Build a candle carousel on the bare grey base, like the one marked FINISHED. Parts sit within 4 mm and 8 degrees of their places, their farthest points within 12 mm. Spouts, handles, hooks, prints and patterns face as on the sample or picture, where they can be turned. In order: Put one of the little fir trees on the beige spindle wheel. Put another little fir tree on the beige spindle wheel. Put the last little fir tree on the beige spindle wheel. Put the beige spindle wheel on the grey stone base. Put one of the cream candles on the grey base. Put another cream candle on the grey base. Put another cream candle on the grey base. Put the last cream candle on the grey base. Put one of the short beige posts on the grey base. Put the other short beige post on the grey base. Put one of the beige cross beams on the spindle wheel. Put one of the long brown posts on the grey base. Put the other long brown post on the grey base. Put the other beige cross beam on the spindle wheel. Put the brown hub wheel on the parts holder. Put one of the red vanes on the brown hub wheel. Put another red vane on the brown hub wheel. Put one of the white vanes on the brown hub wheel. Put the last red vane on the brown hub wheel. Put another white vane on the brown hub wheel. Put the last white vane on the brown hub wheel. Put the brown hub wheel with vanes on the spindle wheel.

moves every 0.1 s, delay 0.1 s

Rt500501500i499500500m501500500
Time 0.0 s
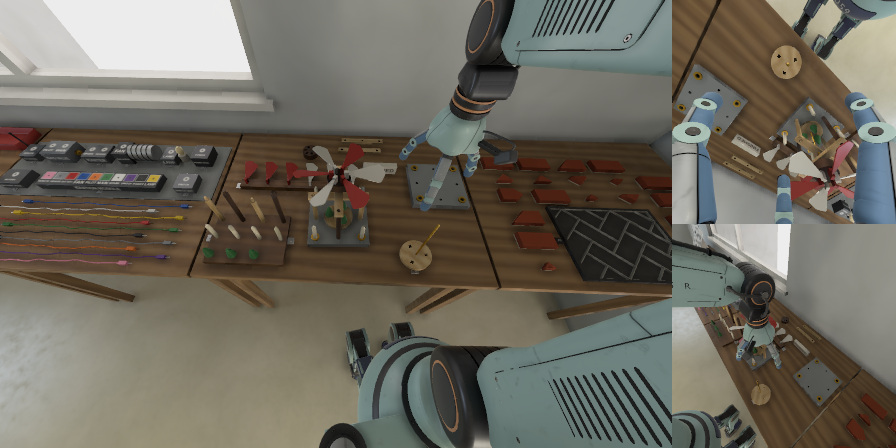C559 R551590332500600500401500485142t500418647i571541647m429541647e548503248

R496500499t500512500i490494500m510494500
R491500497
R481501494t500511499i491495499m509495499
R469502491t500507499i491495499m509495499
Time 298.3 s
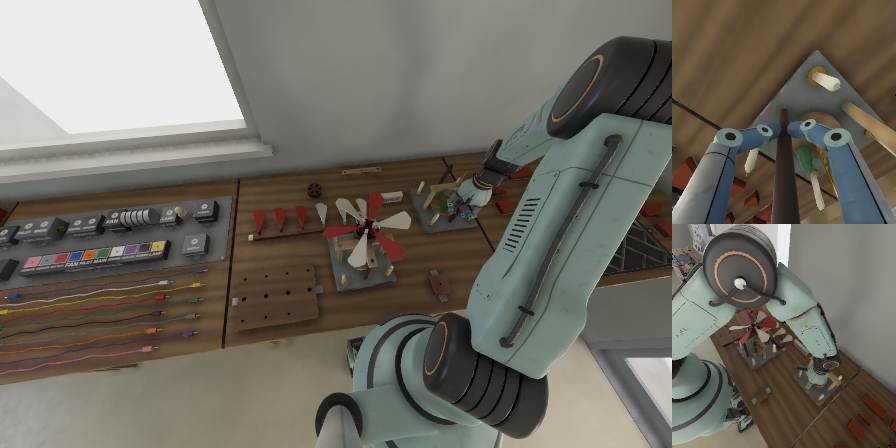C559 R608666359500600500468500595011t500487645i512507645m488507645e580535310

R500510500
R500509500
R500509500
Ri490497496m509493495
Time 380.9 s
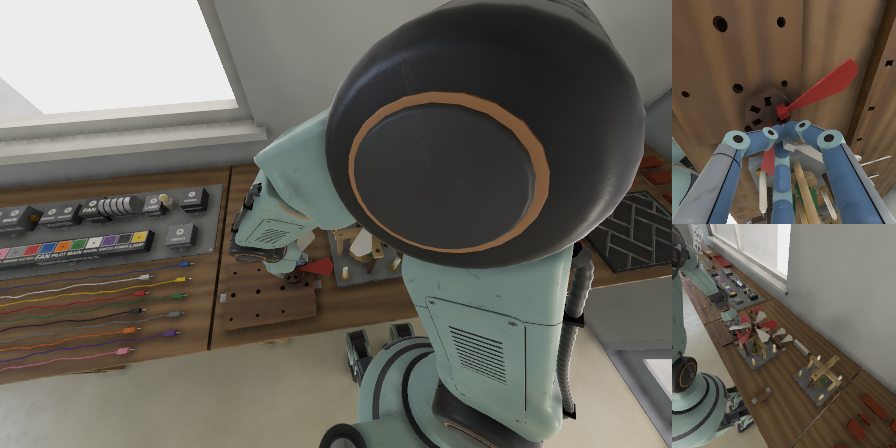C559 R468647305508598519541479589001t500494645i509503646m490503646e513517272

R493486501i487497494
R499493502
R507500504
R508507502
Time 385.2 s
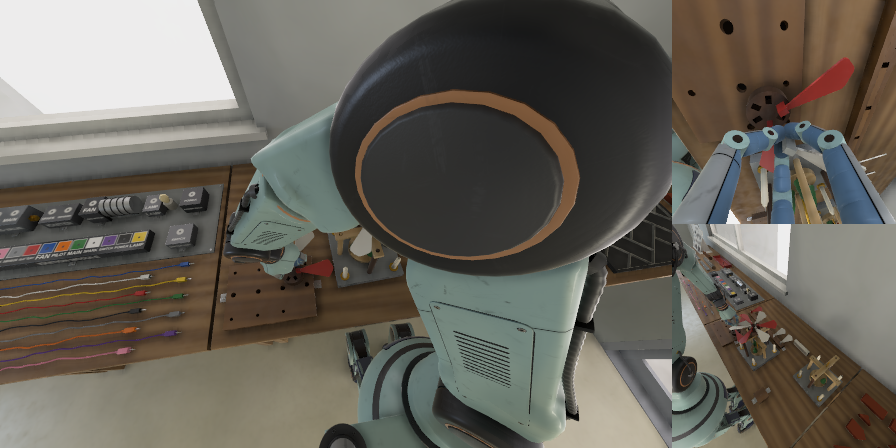C559 R467647304510597521540477589001t500494644i508503645m489503647e513517271

hold
hold
R500504500495501502500t500502499i487498494
R500508500490501504500
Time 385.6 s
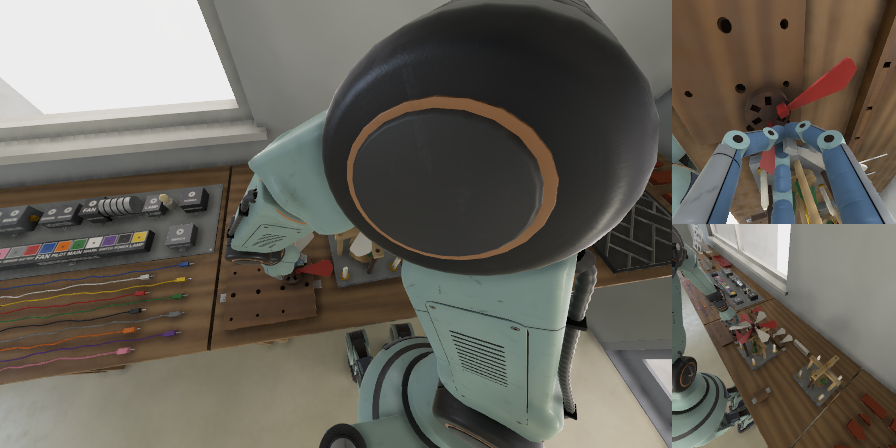C559 R467647304509598520540478589001t500494644i509503646m490503647e513517272

R500510501488501505500
R500509501489501505500
R500505500493500503500
hold
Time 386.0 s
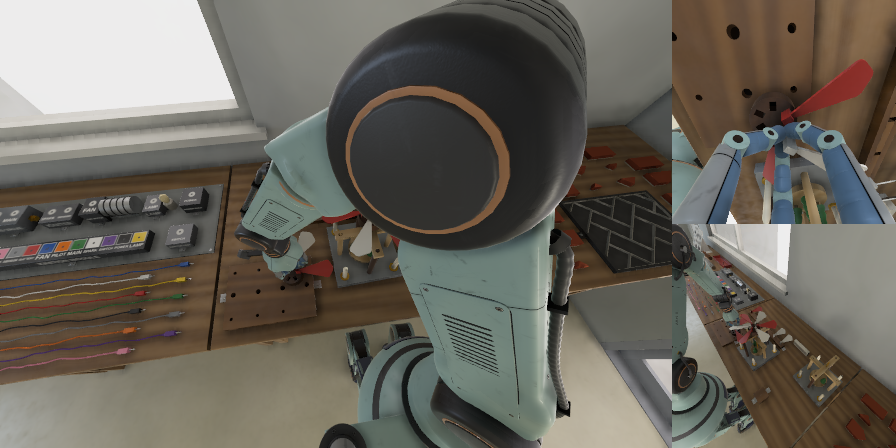C559 R467651304503600504543495590001t500494644i508504646m490503647e514519276

R500500500
hold
Rm515497492
R499502500
R499503499
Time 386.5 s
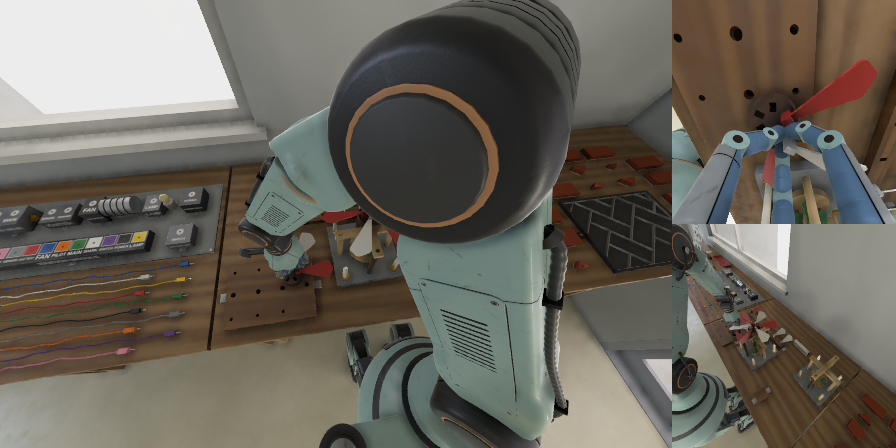C559 R467651304502600503542496591001t500494644i508504646m490503647e514519276

R500504499
R500505500t500501499
R500506500
R500506500
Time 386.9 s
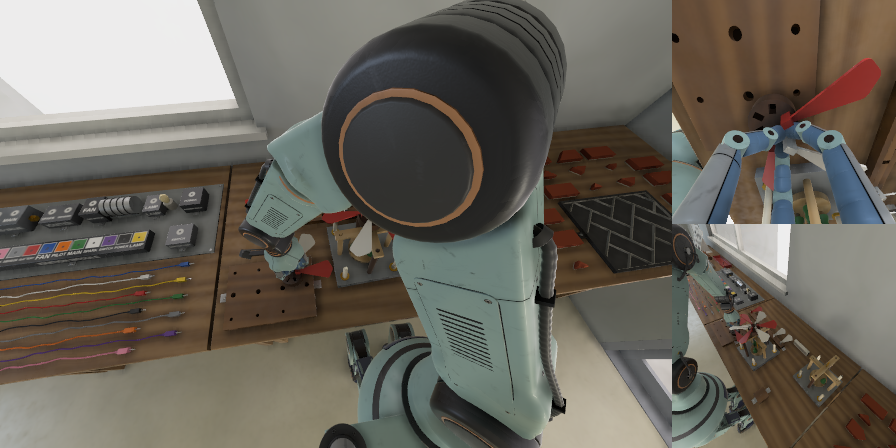C559 R467653304503600503542496591001t500494644i508504646m490503646e512520277

R500505500
R500505501
hold
hold
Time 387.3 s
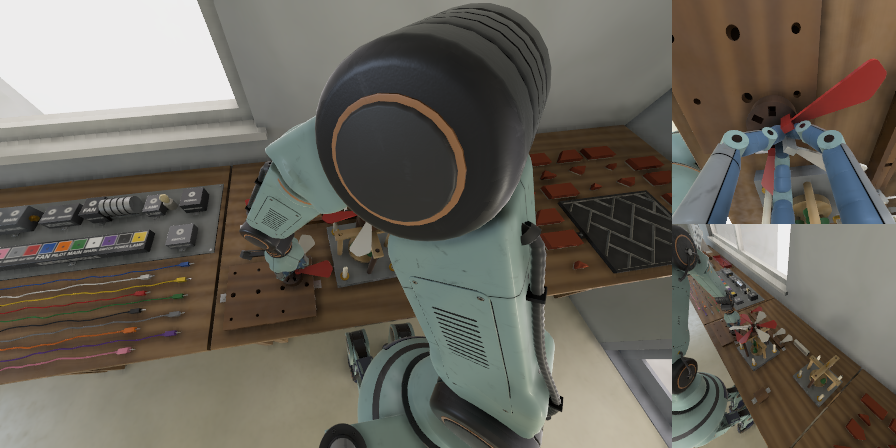C559 R467654304503600503542496591001t500494644i508503646m490503646e512521277

Rt500502500
hold
R500503500t500501499i490498495m511498495
R500502500t500500499i496499498m504499498
R500500500t500499499i501501500m499501500
R500494501t500497500i503502500m497502500
R501488502499500501500
R502484503i501501500
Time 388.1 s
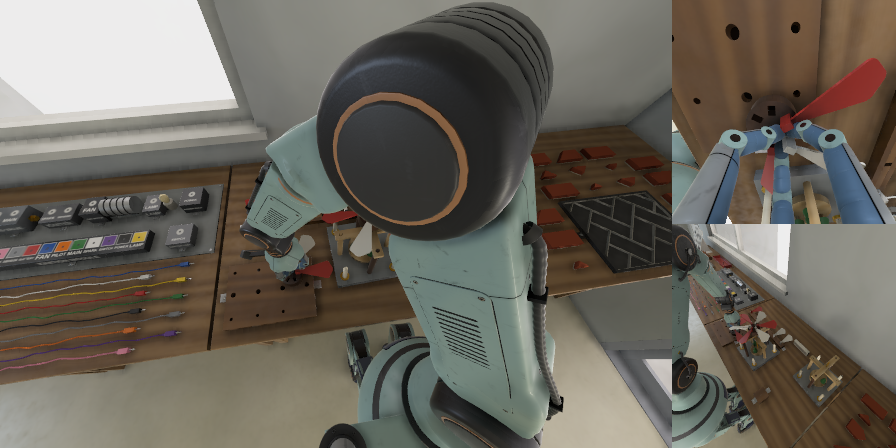C559 R467652304502600503542496591006t500491644i511504646m488504646e514519276

R502484503498499501500
R502486503498499502500
R502490503i501501500
R501495502t500498501m501501500
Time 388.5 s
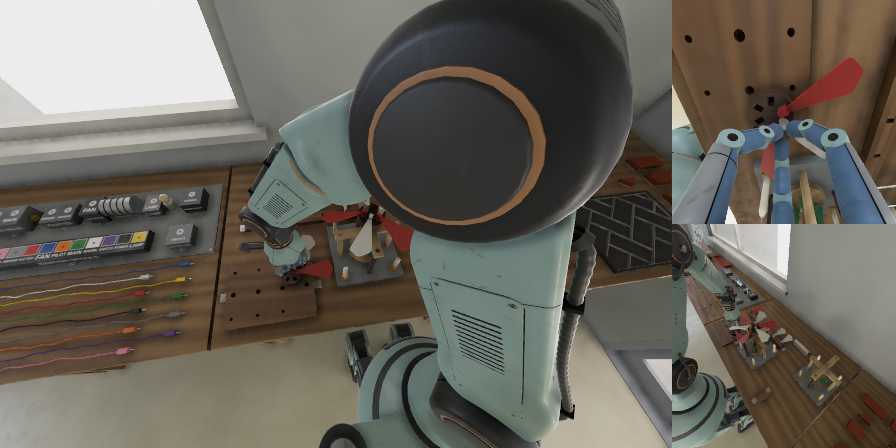C559 R468646305500600501542499591008t500490644i512505646m487504646e518517275

Rt500497501i501502500m501502500
Rt500496502
Rm500502501
Rt500503501i496499500m504499500
hold
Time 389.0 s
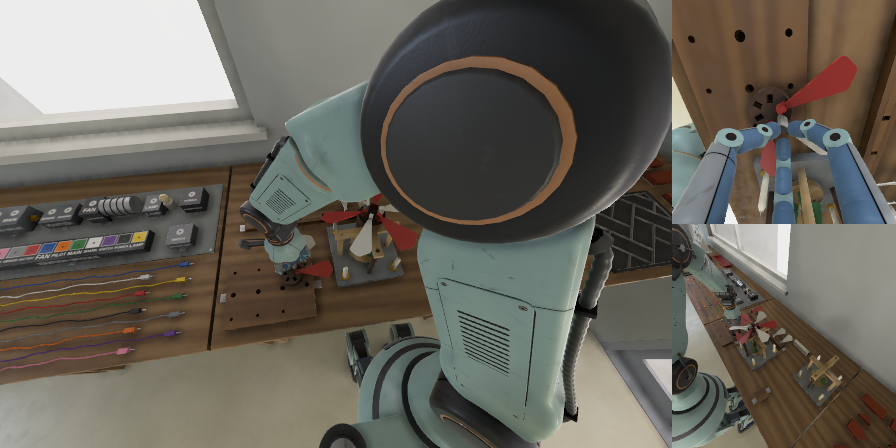C559 R468645306500600501542499591012t500486646i512507646m488507646e518517275

Rt500505500m504498500
Rt500505500i496498500m504498500
Rt500505500i497498500m504498500
Rt500504500i496498500m504498500
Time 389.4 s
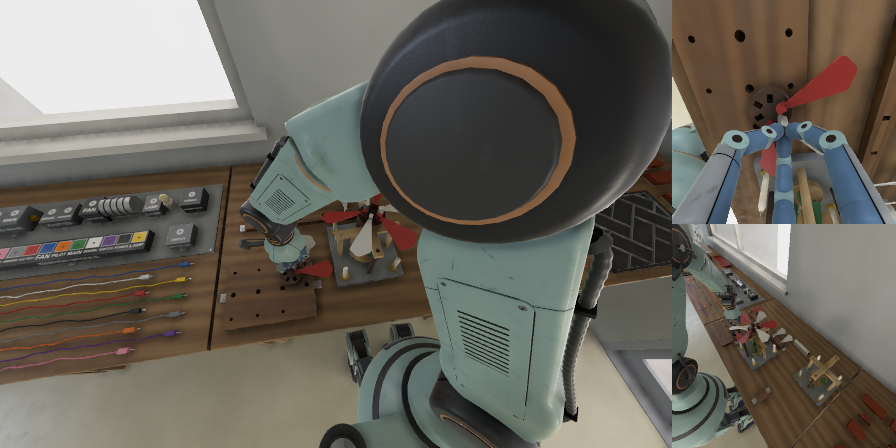C559 R468645306500600501542499591003t500492647i509505646m492505647e518517275

R500501500i496497500m504497500
R500502500t500504498i496497498m505497497
R500503500t500506497i494496496m506496496
R500505500i494496496m506496496
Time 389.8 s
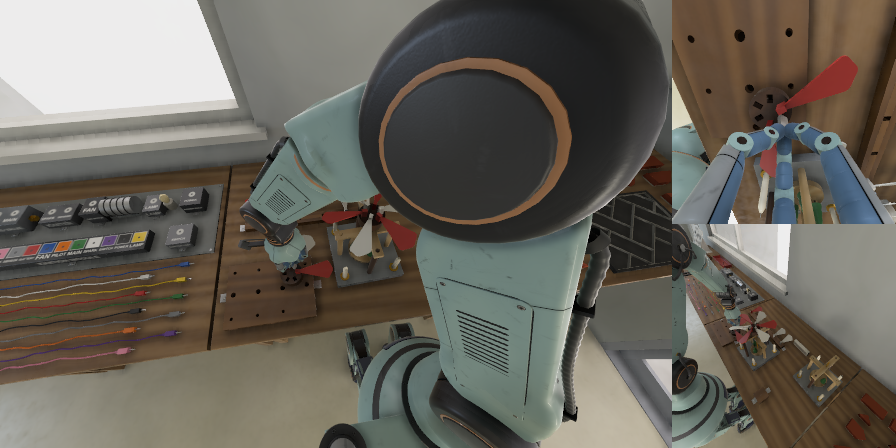C559 R468646306500600501542499591000t500493648i507504648m493504648e518517275

R500507500
R500511500t500509496i491494494m510494494
R500514500i489493494m511493494
R500514500t500510495i488493493m512492492
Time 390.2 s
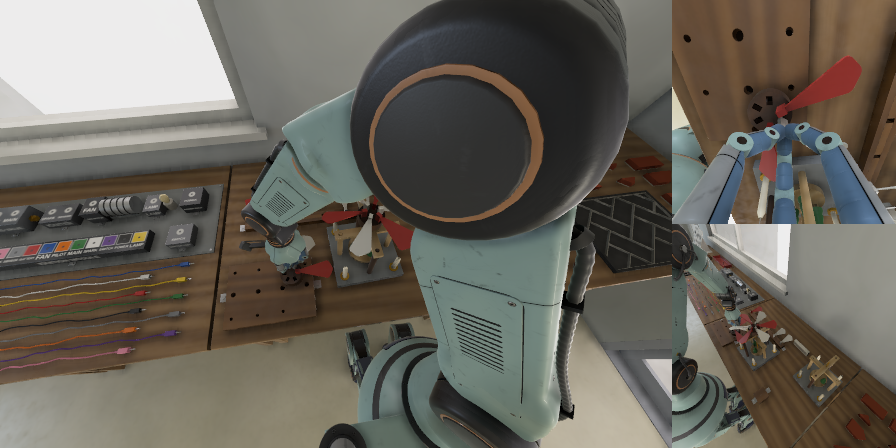C559 R468649306500600501542500591000t500495647i506505647m494505647e516518276

R501514500t500510495i488492492m513491492
R500515501t500511494i487491491m514491491
Rt500512494i486490490m516490490
Ri484490490
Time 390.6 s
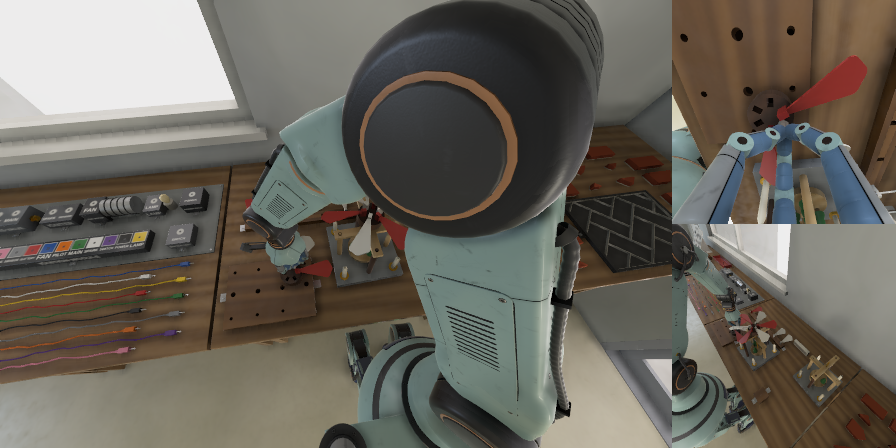C559 R467649306499600501542500591000t500495646i506505647m493504647e515519277

Rt500513493i483489489m518489489
Rt500514493i482489488m519489488
Rt500515492i481488487m520488487
Rt500516491i480488486m521488486
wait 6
R501508501t500514492i482489487m520488487
R501501502t500504496i492494493m509494493
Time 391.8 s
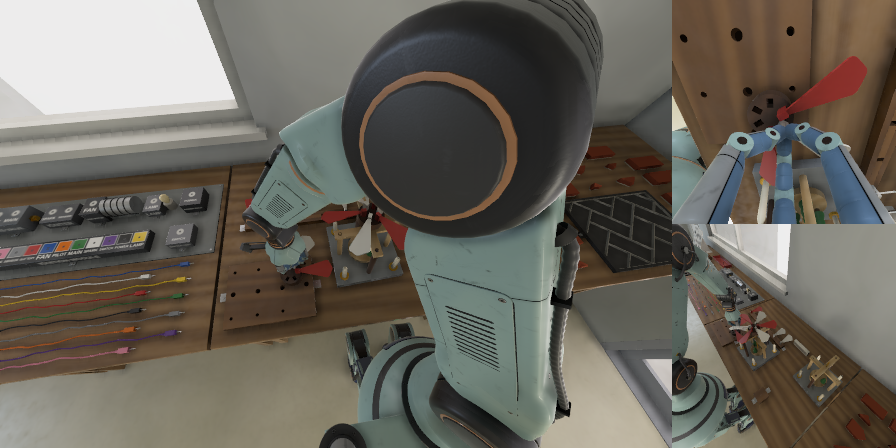C559 R468649306500600501542500591000t500495646i506505647m493504647e515519277

R499496503500499500500t500489499i506503498m494503498
R496491504t500483501i513507500m487507500
R490487511500497500500t500484501i513507501m487508501
R481487520500494500500
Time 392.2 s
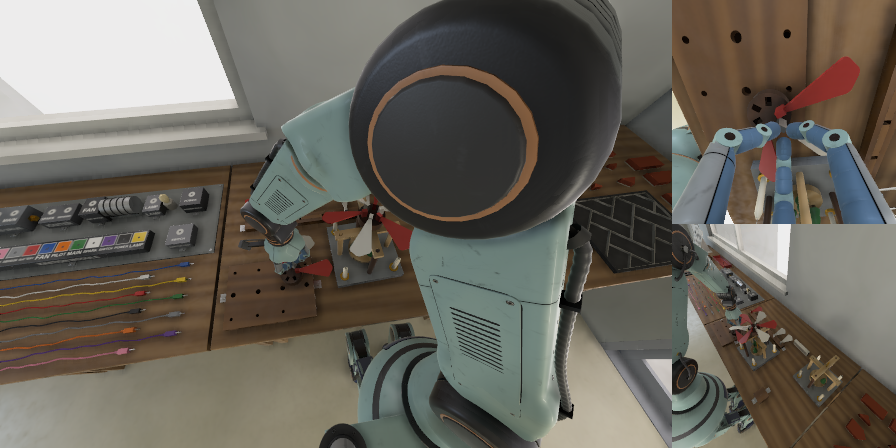C559 R466646308500600501539500592021t500480647i516509646m484509646e516518276

R472487531500490500500
R466487538500485500500
R463491541500482500500
R463498540500481500500
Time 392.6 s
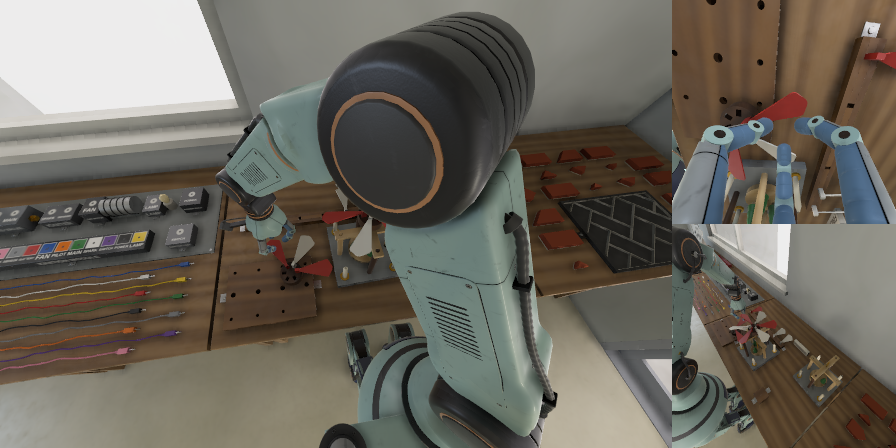C559 R452641323500600500520500598030t500477646i520511646m480512647e509525282

R461507538500480500500
R459514537501481501500
R461517533501485501500
R466516528501488501500
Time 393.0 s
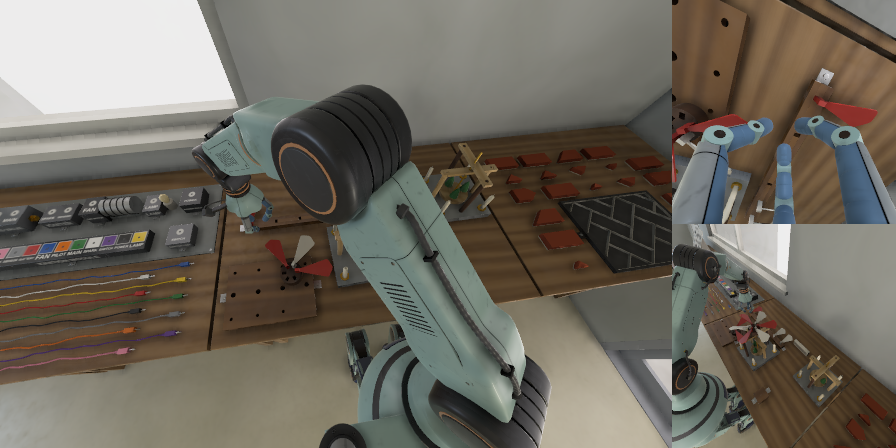C559 R436646339500600499493501600030t500477646i520511646m480512647e497542291

R475512520501493501500
R485508512501497501500
R493504505
hold
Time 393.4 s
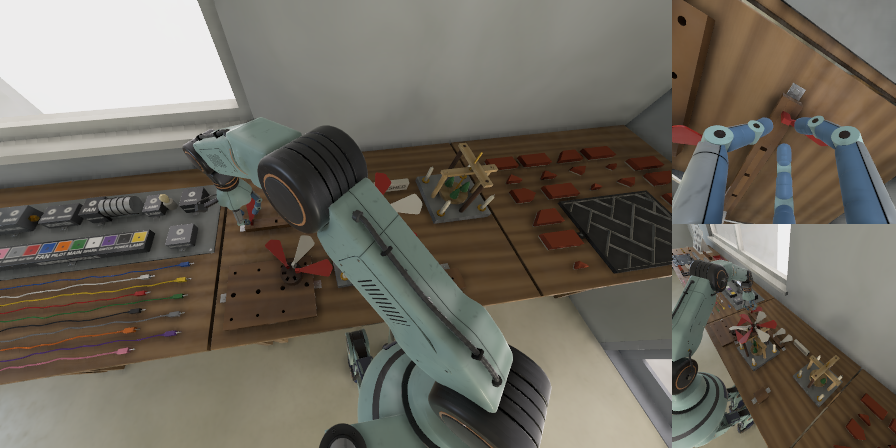C559 R428650345500600500486500599030t500477646i520511646m480512647e491552295

R500500500500500500500
hold
hold
R500504499
R500508499
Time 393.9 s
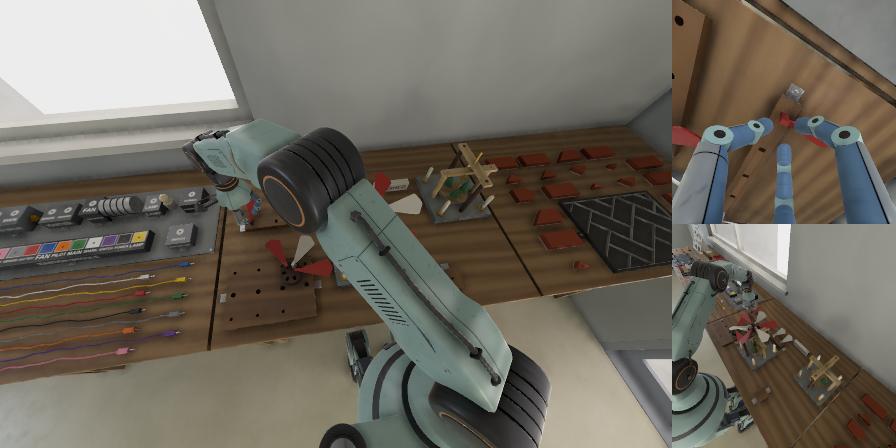C559 R428650345500600500486500599030t500477646i520511646m480512647e491552295

R499515499
R499519499
R500517500
R500511500
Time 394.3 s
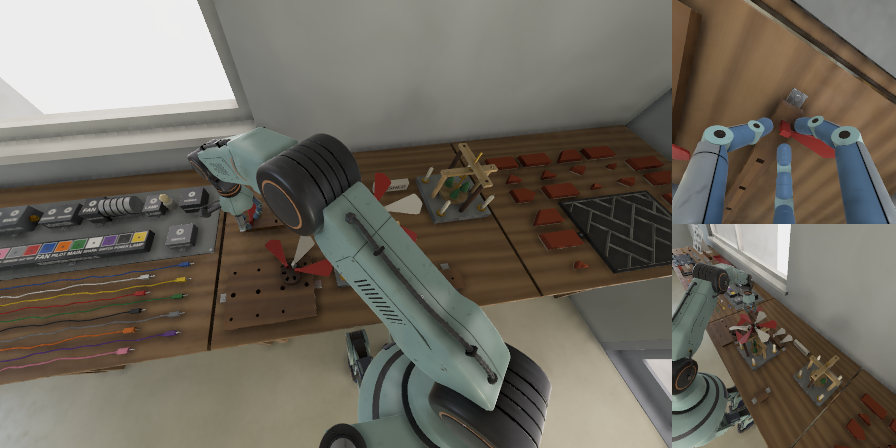C559 R428656344500600500486500599030t500477646i520511646m480512647e490555296

R500506500
hold
hold
Rt500504500i496498500m505497500
hold
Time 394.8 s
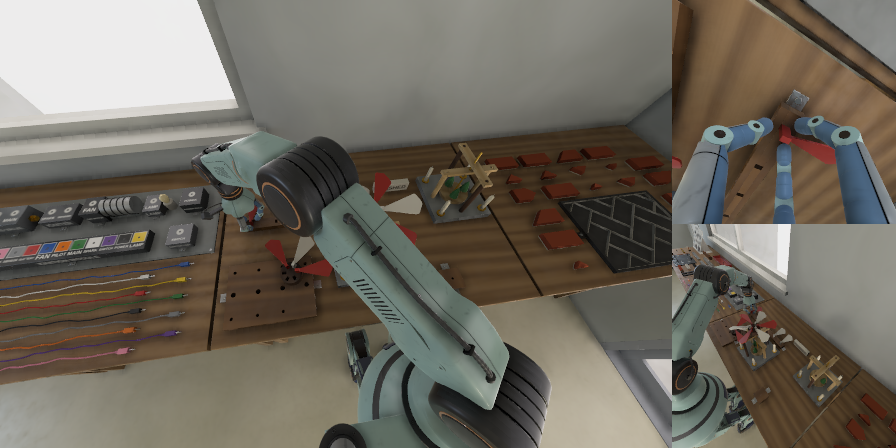C559 R428659345500600500486500599029t500477646i519511646m481511647e490556296

Rt500504500i496498500
Rt500504500i496498500m505497500
Rt500504500i496498500m505497500
Rt500504500i496498500m505497500
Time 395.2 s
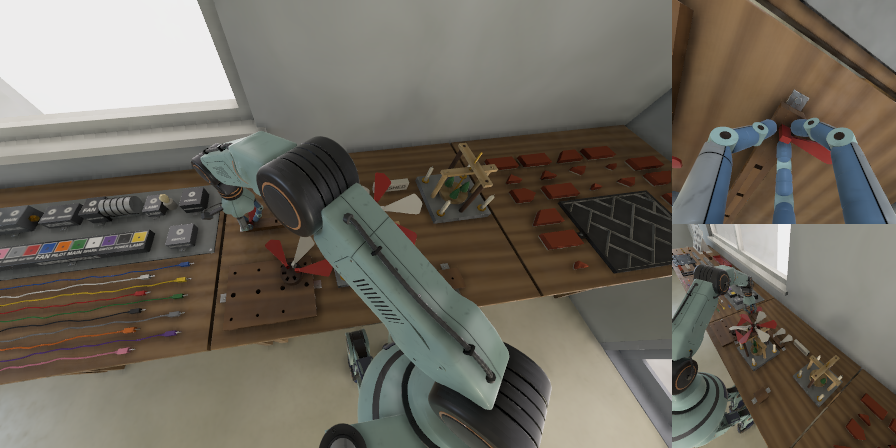C559 R428659345500600500486500599017t500483646i514508647m487508647e490556296

Rt500504500i496497500m505497499
Rt500504500i496497500m505497499
Rt500504501i495497500m501499500
Rt500504501i500501500
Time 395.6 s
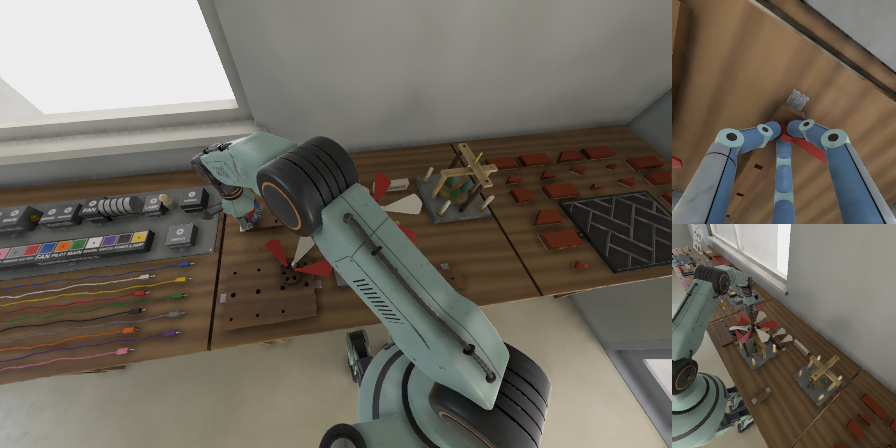C559 R428659345500600500486500599009t500488647i512506647m490505647e490556296

Rt500505500i500501499
Rt500502499i495498498m505498498
R500500500t500504496i490494495m509496495
Rt500507495i486492493m513493493
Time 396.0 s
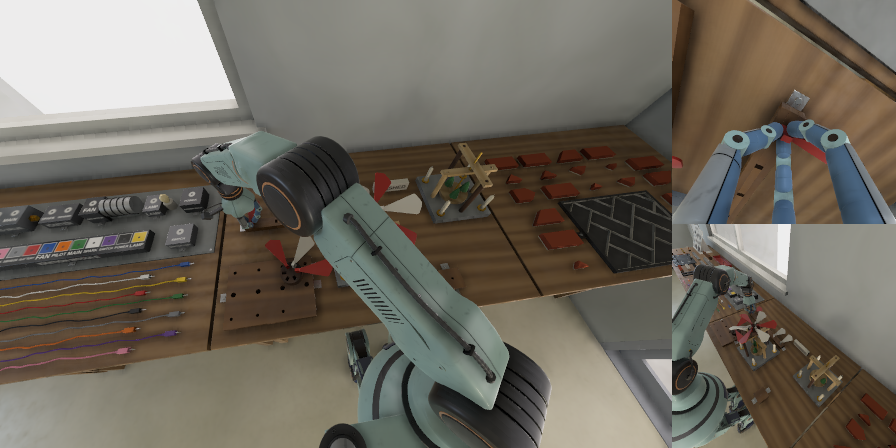C559 R428659344500600500486500599006t500490647i510505647m490505647e490556296

Rt500508495
Ri488496494m513495493
hold
Rt500507497
Ri488496494
R500499500
R500494500
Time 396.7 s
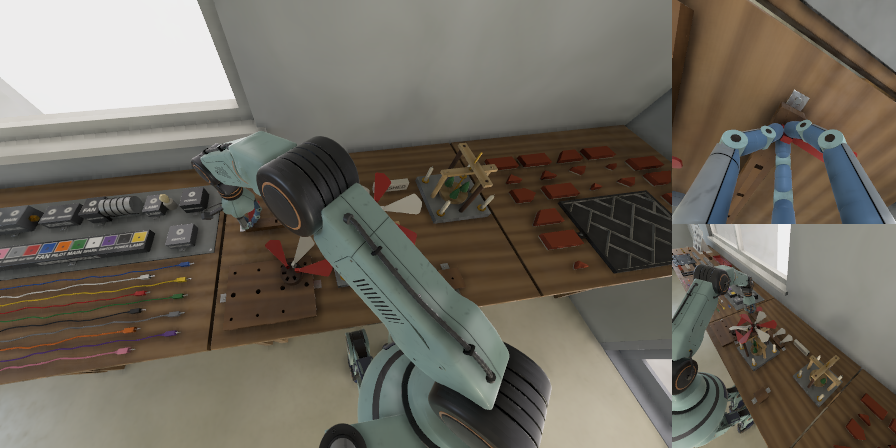C559 R428658344500600500486500599004t500491646i510504646m491504646e490556296

R500488500
R500483500
R501481499500499500500
R505482493500494500500i487497494
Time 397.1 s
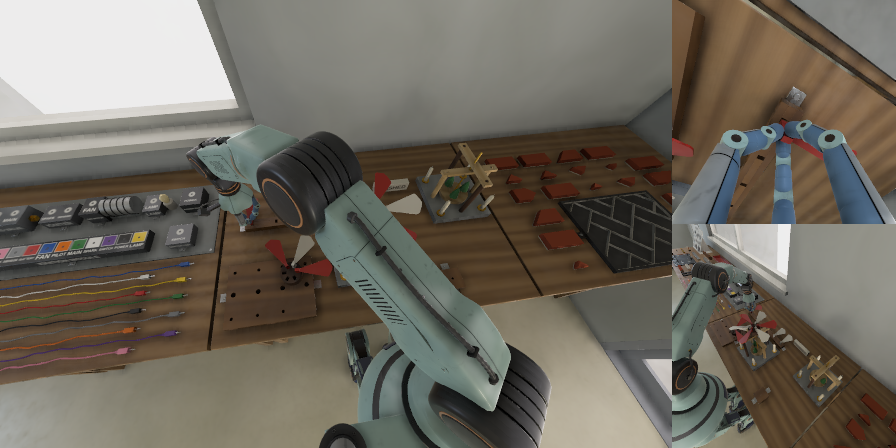C559 R428653345500600500486500599004t500491646i510504647m491504646e491554295

R509485487500488500500
R513485482500480500500
R516484479499472500500
R516484478499468501500
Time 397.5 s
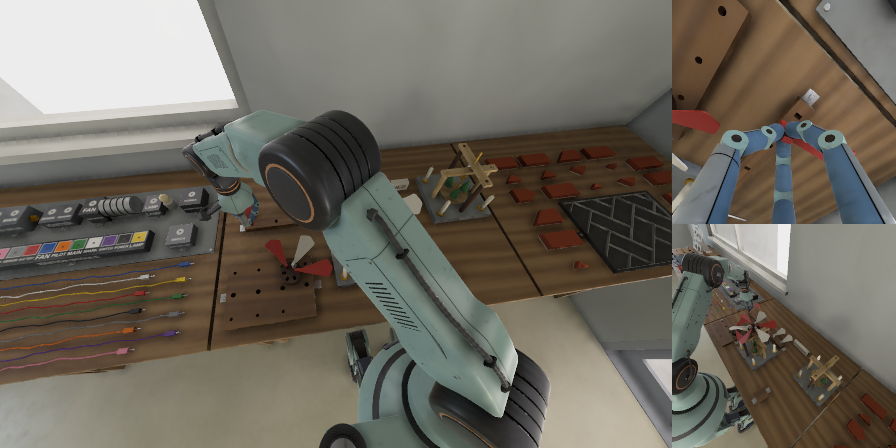C559 R433645337499600500458500591004t500491646i510504647m491504646e496542291

R515485479499466501500
R514486481499465501500
R513488482499465501500
R513490483499466501500
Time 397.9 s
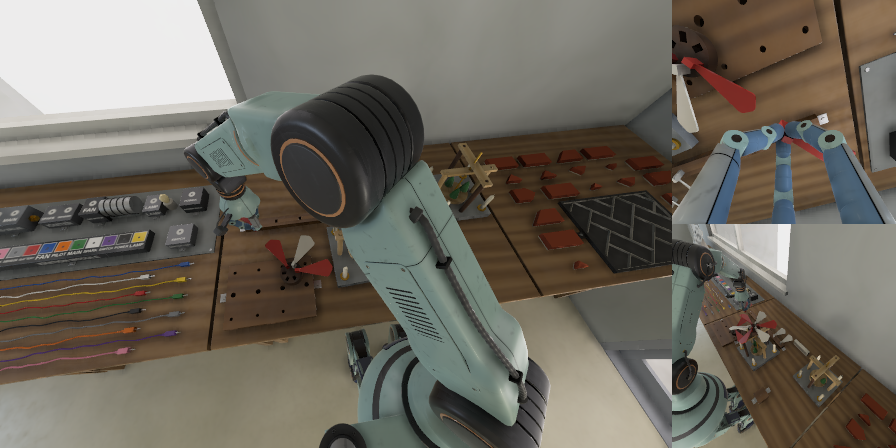C559 R439639329498600498418499558004t500491646i510504647m491504646e502532286

R514492483499465501500
R514494483499465501500
R514497483499465501500
R514500483499466502500
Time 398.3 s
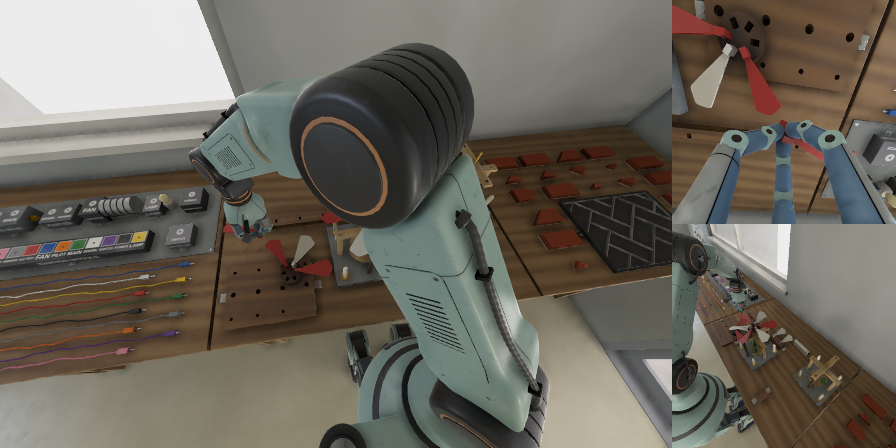C559 R445636321498600495400498509004t500491646i510504647m491504646e508526282

R514501482499466502500t500505497i486497493m513496493
R515502482500465502500
R515503481500465503500
R516504481500465503500
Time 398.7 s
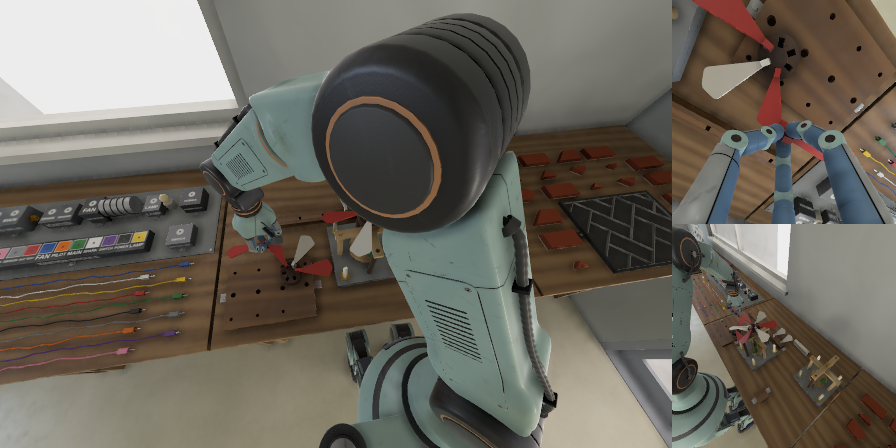C559 R451637314497600494407495464004t500491645i509505647m491504647e511522279

R517504480500466503500
R519505478500466503500
R520505476500467503500
R519506477500473502500
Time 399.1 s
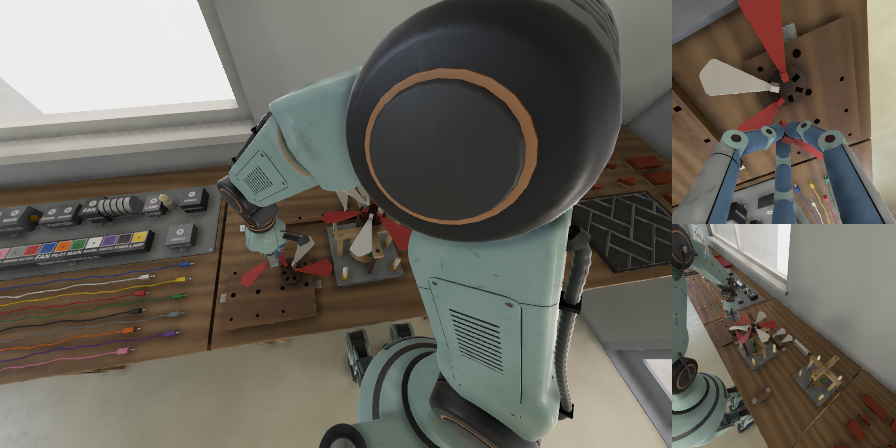C559 R460639303495600492442490419004t500491645i509505647m491504647e517517274

R516506480500481501500
R510507487500489501500
R505506494500495500500t500504498m514497493
R501504499
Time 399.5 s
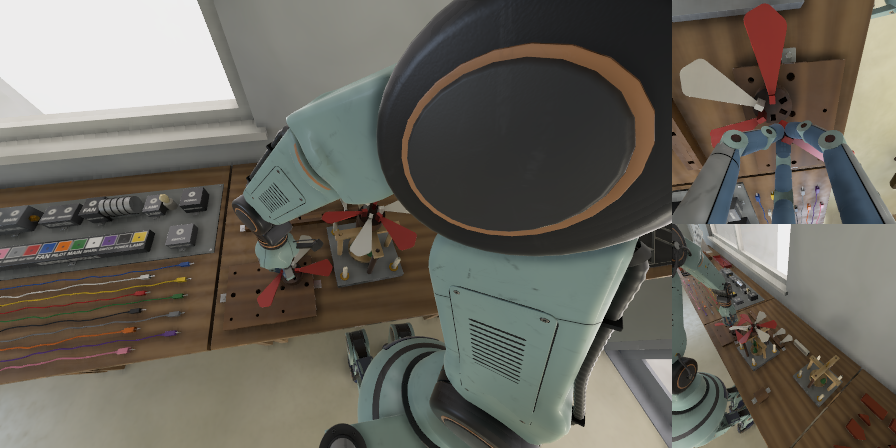C559 R464642298496600491458490410004t500491645i509505647m491505647e519515273

R500502500499500500500
hold
hold
R500505500499499499500
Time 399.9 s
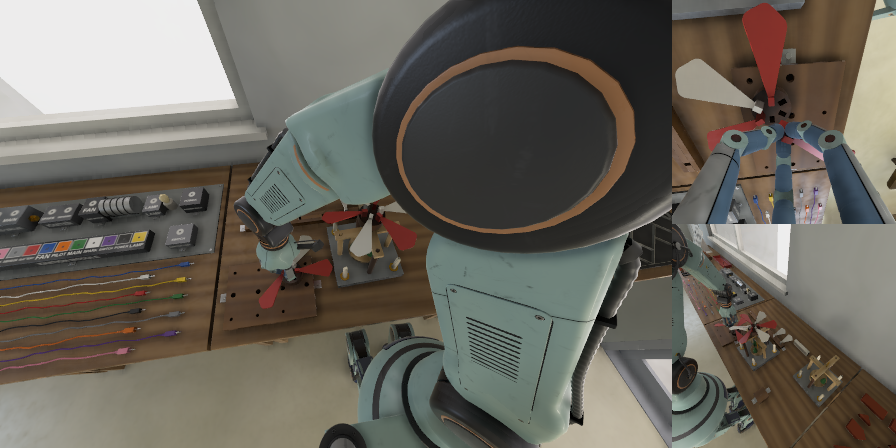C559 R464642297496599490459489410004t500491645i510505647m491505647e519515273

R499511500498499499500
R498514501497499499500
R499513501497499499500
R500507501
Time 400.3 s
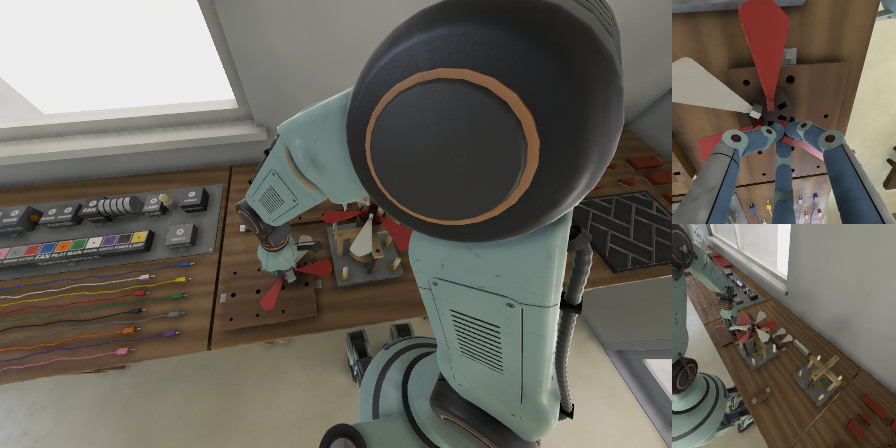C559 R464647297498599486460486409004t500491645i510505647m491505647e515519276

hold
R500500500m515497492
hold
hold
R499501500t500503499
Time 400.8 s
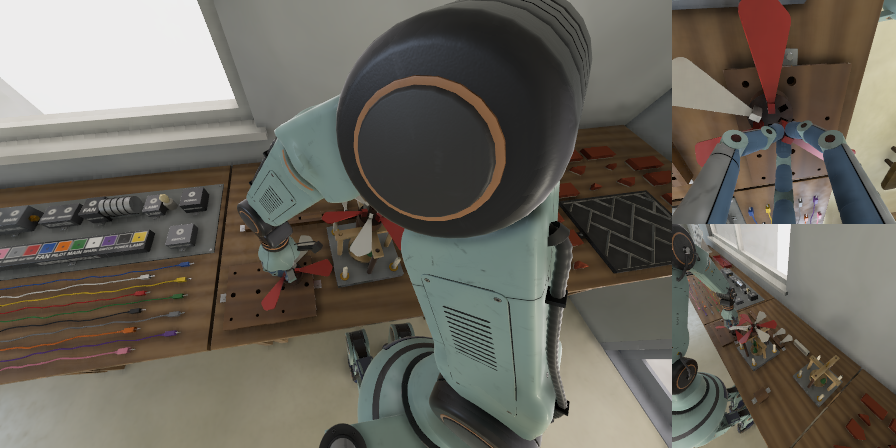C559 R464648298498599486460486409004t500491645i510505647m491505646e515519277

R499503500
R500504500
R500505500
R500506500
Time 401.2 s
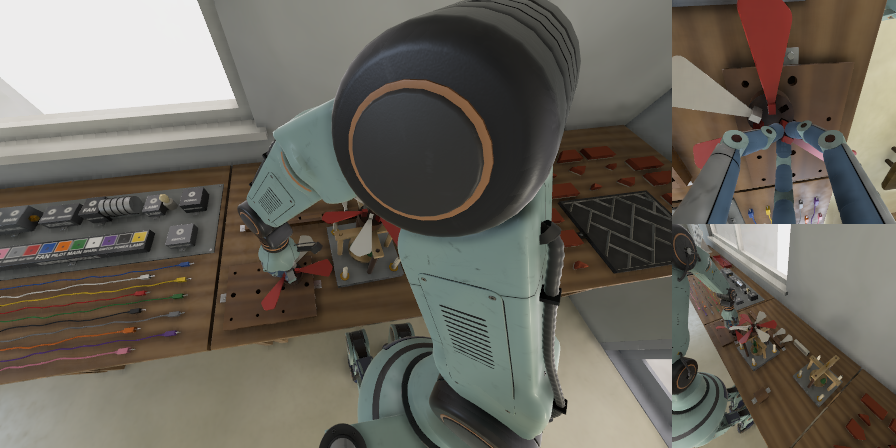C559 R464650298498599486460486409004t500491646i510505647m491505646e514520277

R500506500
R500505500
R500505500
hold
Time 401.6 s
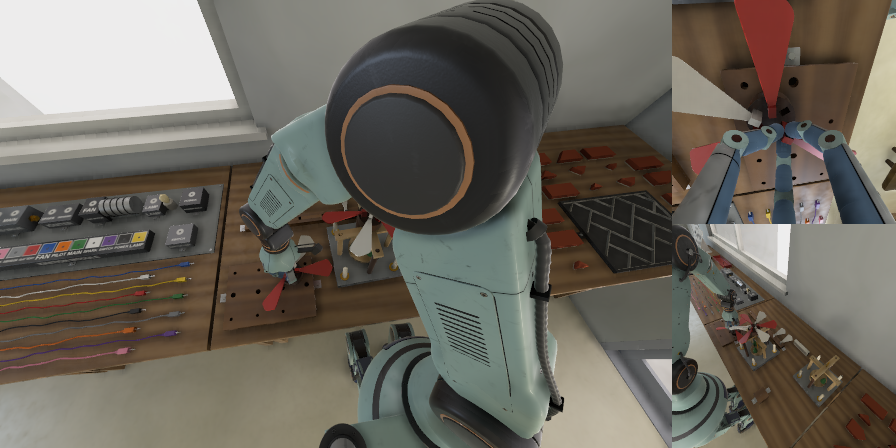C559 R464651298497599486460486409004t500491646i510505647m491505646e513521278

hold
Ri485497493
hold
Rt500502499i489497495m511497495
R499501499t500501499i496499498m504499498
R499499499t500499500i501501500m499501500
R500496499502499499500t500497500i503502500m497502500
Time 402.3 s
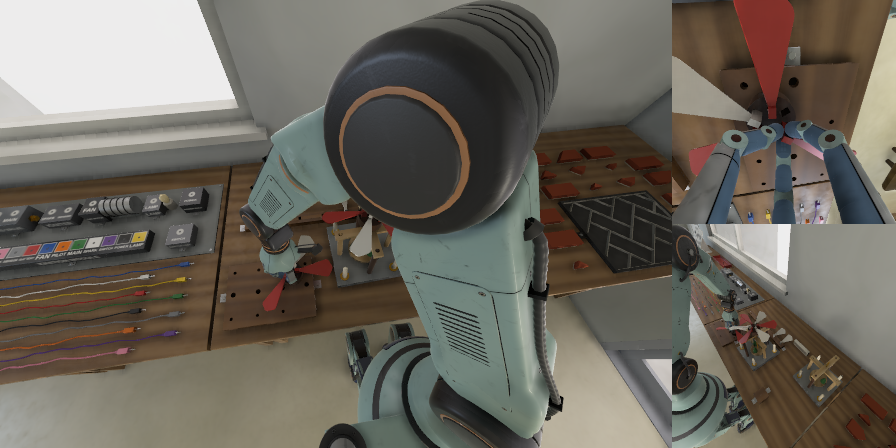C559 R464651297498599486460486409006t500491646i511505647m490505647e513521278

R500492498504500499500t500497500
R500488497506500499500
R499488496507500499500
R499490497507500499500t500499500
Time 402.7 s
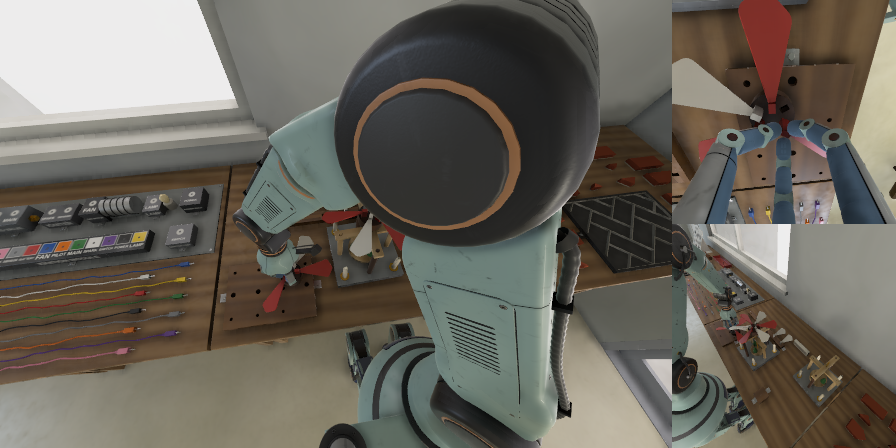C559 R464647297499600493460493408011t500488646i513506647m488506646e515518275

R499493498506500499500t500499500i500501500
R499496499t500498501
hold
hold
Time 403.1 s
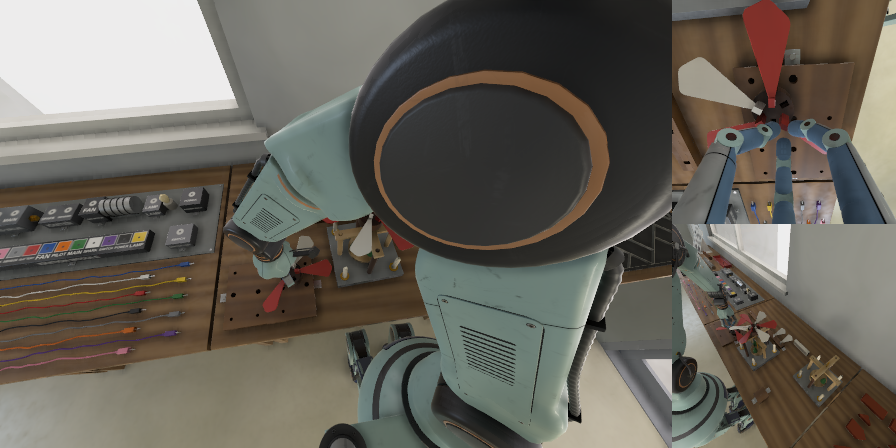C559 R463645296500600500460500408012t500486647i513507647m488506646e516516271

Rt500505500i495498500m504498500
hold
R501501500t500505500i495497500m504498500
Rt500505500i495497500m505498500
Rt500505500i495497500m504498500
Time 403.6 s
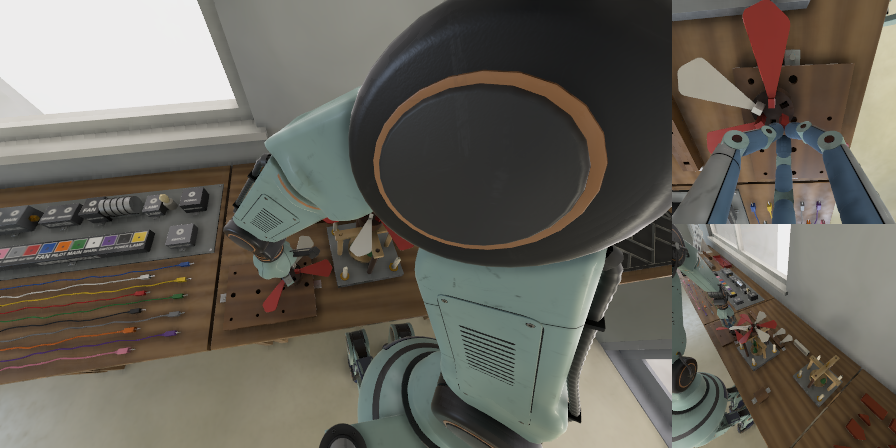C559 R464645296500600499460499408002t500492647i508504647m492504647e516516272

R500501500m504498500
R500503500t500505498i493496497m506497497
R500506500t500506497i493495495m507496496
R500508500i493496496
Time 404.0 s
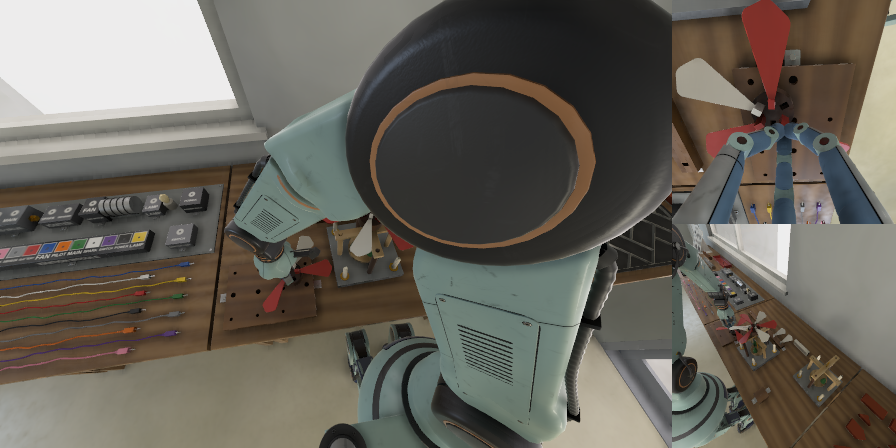C559 R464647296500600499460499408000t500493648i506504648m494504647e515517272

R500509500i493496496
R500512500500500499500
R500514500
R501513500
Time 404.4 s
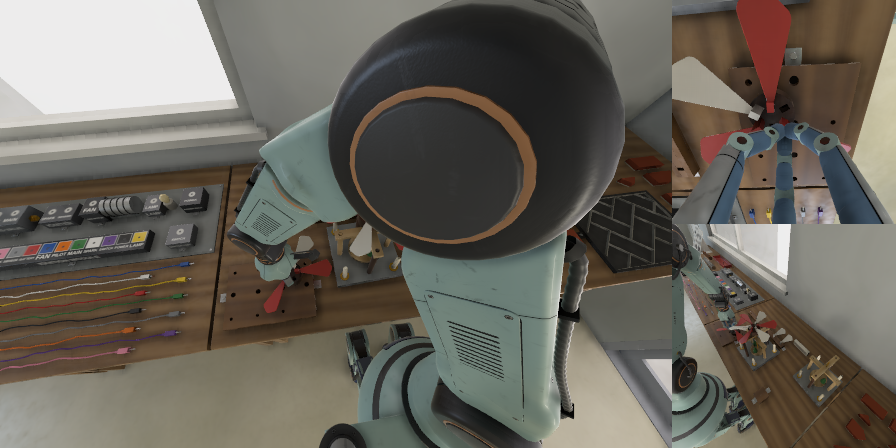C559 R463649296500600500460500408000t500493647i507504648m494504646e513518273

R501514500t500511495i486492492m511493494
Rt500516491i479488486m518489489
Rt500517490i477487484m520488487
hold
R500512500i478487485m518488488
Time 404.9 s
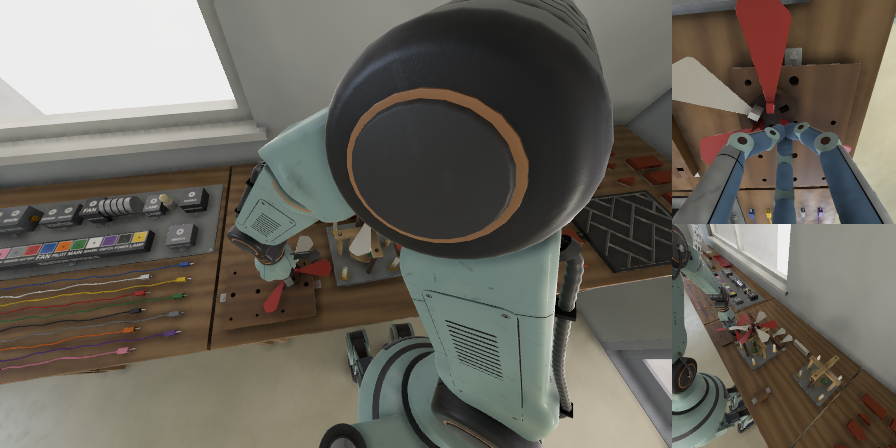C559 R463649296500600500460500408000t500495647i507504647m496504645e513518274

R500507500t500508494i486492490m510493493
R500501500t500494499i501501497m496501499
R500495501500501500500t500484500i512507499m486507501
R500489504500502500500t500484501i513508500m485508502
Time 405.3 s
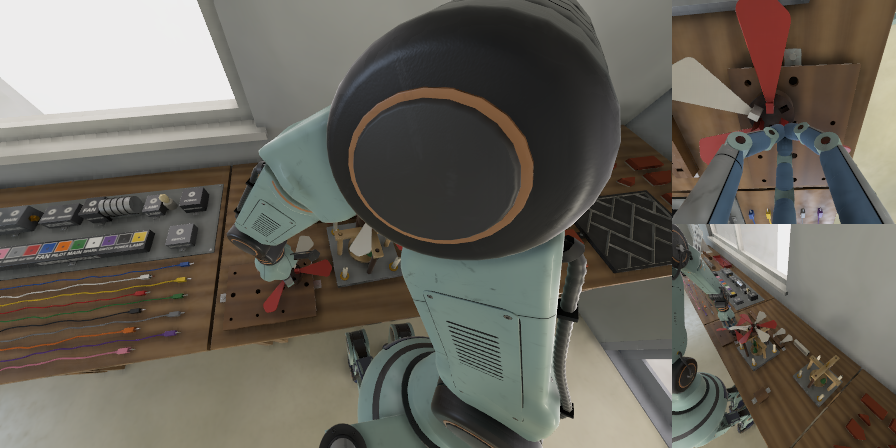C559 R464649296500600499460500408000t500491646i507504646m494504645e514518273

R498487513500506500500
R496488524500511500500t500495500m494503501
R495488535499520499500
R495487542498528499500
